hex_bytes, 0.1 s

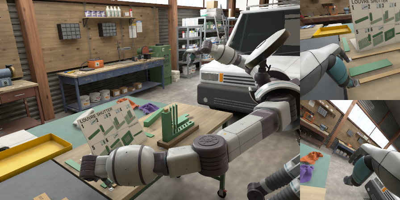R 316 283 1982, -26 87 42, -47 -49 73, 57, tips 22 19 153, 29 96 155, 6 97 155. L -266 668 896, 28 89 37, 78 1 -62, 48, tips 21 -11 153, 21 -105 155, 9 -54 93. Base. Camera 708, -2 30 95, 100 6 0

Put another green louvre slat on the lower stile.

8008008008008008008558008008008008008008008008007F38048248008008009F98087DC7D28078217CD800800800800800800
